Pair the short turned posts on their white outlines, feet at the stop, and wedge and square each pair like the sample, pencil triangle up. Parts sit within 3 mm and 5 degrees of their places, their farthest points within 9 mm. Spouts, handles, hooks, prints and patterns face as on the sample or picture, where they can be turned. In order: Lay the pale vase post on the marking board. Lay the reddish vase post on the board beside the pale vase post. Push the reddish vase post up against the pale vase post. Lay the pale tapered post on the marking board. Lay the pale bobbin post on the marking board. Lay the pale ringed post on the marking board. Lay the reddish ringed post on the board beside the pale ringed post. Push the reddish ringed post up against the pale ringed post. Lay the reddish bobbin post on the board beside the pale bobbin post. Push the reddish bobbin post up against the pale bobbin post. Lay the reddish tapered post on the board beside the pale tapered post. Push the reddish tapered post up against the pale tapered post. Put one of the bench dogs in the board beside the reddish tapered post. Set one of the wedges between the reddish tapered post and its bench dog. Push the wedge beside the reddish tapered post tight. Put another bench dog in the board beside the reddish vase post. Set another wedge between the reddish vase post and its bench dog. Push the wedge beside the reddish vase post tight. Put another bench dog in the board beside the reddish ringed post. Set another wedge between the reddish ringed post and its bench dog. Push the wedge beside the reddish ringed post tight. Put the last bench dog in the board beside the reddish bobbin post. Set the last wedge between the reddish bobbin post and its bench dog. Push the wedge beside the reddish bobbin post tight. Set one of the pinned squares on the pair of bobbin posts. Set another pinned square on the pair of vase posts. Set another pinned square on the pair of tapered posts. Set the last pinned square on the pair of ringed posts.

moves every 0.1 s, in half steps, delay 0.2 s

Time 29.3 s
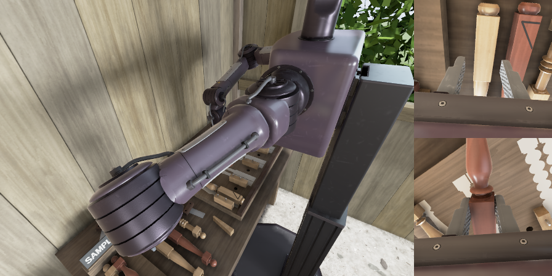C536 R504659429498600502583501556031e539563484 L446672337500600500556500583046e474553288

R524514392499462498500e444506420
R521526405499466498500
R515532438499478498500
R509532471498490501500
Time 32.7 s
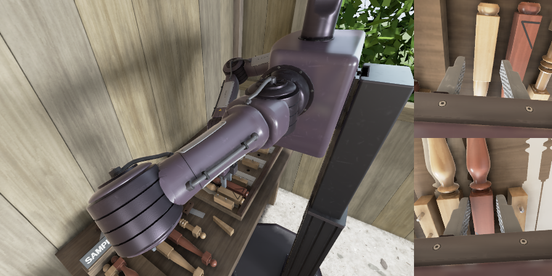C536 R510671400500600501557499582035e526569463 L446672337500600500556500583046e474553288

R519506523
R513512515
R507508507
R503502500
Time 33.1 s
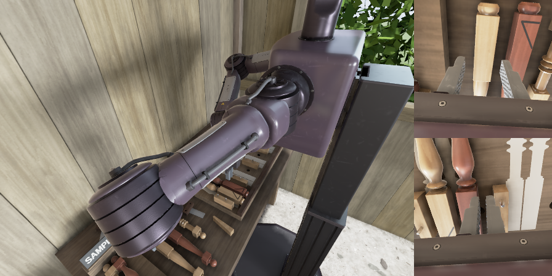C536 R513668404500600501556499583001e528567468 L446672337500600500556500583046e474553288

hold
R503500500
R503510500
R503520500
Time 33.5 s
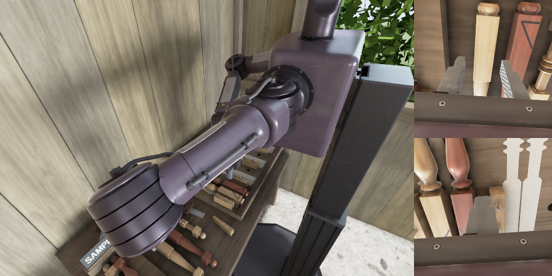C536 R513669405501600501556499583000e529567469 L446672337500600500556500583046e474553288

R502526499
R500524497
R497514492
R494504487
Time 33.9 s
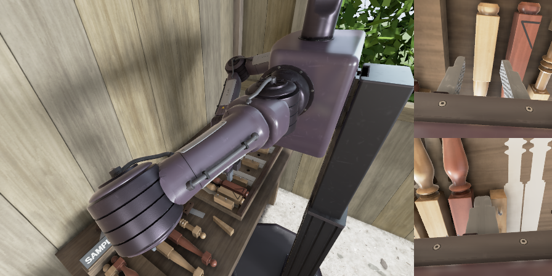C536 R513674405501600501556499583000e529571467 L446672337500600500556500583046e474553288

R492500486
R492500486
R492498486
R492498486
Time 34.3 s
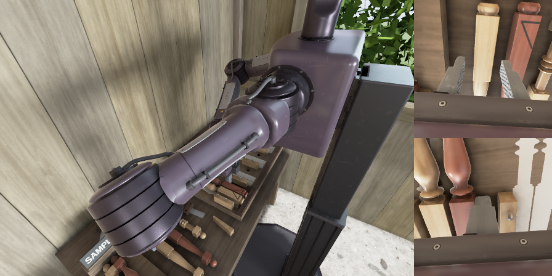C536 R511675402501600501556499583000e528571464 L446672337500600500556500583046e474553288

R492498486
R494500487
R497500492
hold
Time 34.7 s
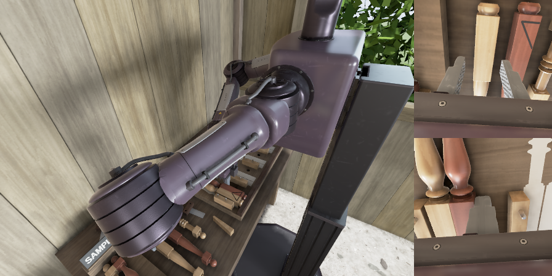C536 R509675399501600501556499583000e526572461 L446672337500600500556500583046e474553288

hold
R506498505 L503510500
R510494510e501490512 L504524502501500502500
R511478512e500482514 L504534502
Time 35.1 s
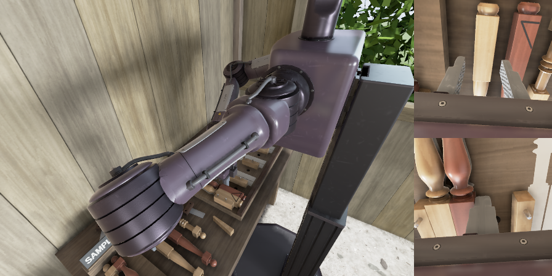C536 R509675398501600501556499583000e527572461 L446672337500600500556500583046e473553288

R510460510e500476517 L504538502e487520519
R506442508e499470516 L502534503
R508432511e501462522 L503526500500500500460
R524438537 L503512500500500500460
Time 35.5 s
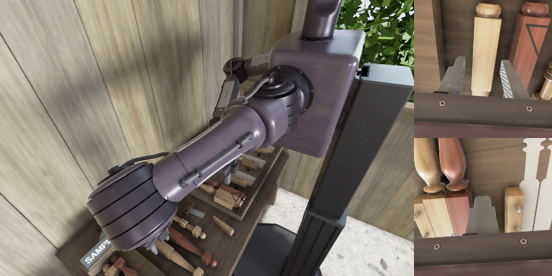C536 R511669401501600501556499583000e527567465 L446680337500600500556500583046e471557292

R540454570 L503502498500500500460
R551472594
R558484603
R560490602 L504498502501500502466
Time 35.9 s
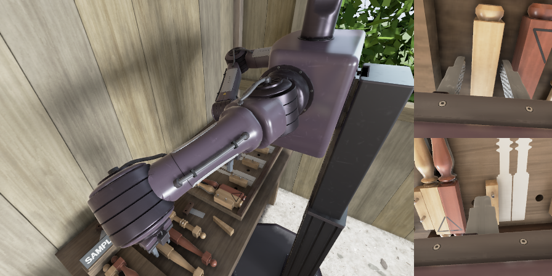C536 R516657411500600501556499583000e534559480 L446683337500600500556500583041e470557293

R554494594
R541496569e567478553 L502498499
R526498543e542484529
R512500521e520492515
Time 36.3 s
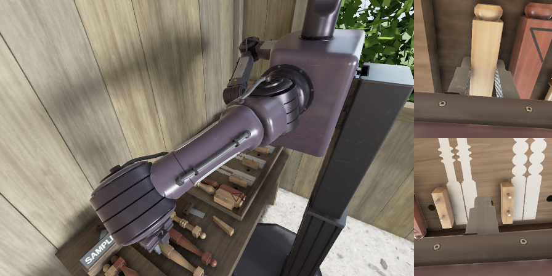C536 R528655433500600500556500583000e552554496 L447683337500600501556500583029e470557293

R505500507
hold
L503498500498500501500
hold
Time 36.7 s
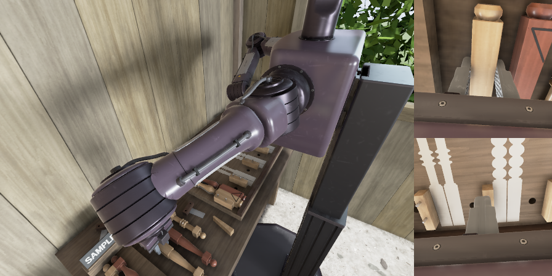C536 R530655437501600500556499583000e555553497 L446683337500600501556499583029e470557293

hold
hold
hold
hold
